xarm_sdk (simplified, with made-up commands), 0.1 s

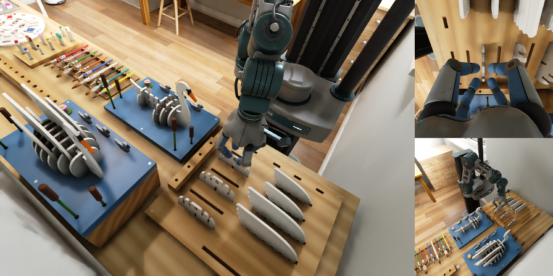R 438 -3 952, 0 0 -100, 70 -71 0, 30, tips 0 -24 157, 24 0 157, 0 24 157, -24 0 157. Base. Camera 802 110 1491, -52 -31 -80, -59 81 7
arm.set_servo_cartesian([438.1, -3.4, 952.2, 180.0, 0.1, 44.7])
arm.set_gripper_position(158)
arm.move_thumb(0.0, -24.5, 156.9)
arm.move_index(24.3, 0.0, 157.1)
arm.move_middle(0.0, 24.3, 157.3)
arm.move_ring(-24.3, 0.0, 157.1)
base.move(0.0, 0.0, 0.0)

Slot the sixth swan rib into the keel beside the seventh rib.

arm.set_servo_cartesian([437.5, -3.9, 931.6, 179.9, 0.1, 44.8])
arm.set_gripper_position(159)
arm.move_thumb(0.0, -24.6, 157.0)
arm.move_index(25.0, 0.0, 157.4)
arm.move_middle(0.0, 25.0, 157.3)
arm.move_ring(-24.6, 0.0, 157.2)
